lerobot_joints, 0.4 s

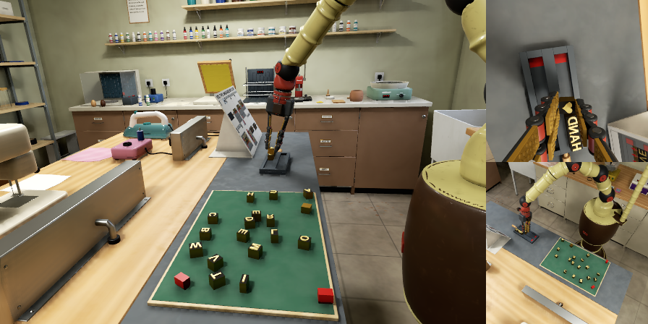R joints 27 29 25 79 11 38 -133, 659 -284 86, 18 4 -98, 97 13 19, 23. Torso joints 255. Base. Camera 246 771 400, 43 -84 -32, -89 -45 -4
{"j1.pos": 27.2, "j2.pos": 29.3, "j3.pos": 25.1, "j4.pos": 79.3, "j5.pos": 11.3, "j6.pos": 38.3, "j7.pos": -133.3, "grip.pos": 18, "t1.pos": 255.0, "forward.pos": 0.0, "left.pos": 0.0, "turn_left.pos": 0.0}

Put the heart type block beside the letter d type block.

{"j1.pos": 29.2, "j2.pos": 31.9, "j3.pos": 24.8, "j4.pos": 76.0, "j5.pos": 14.0, "j6.pos": 39.1, "j7.pos": -143.5, "grip.pos": 13, "t1.pos": 255.0, "forward.pos": 0.1, "left.pos": 0.0, "turn_left.pos": 0.0}
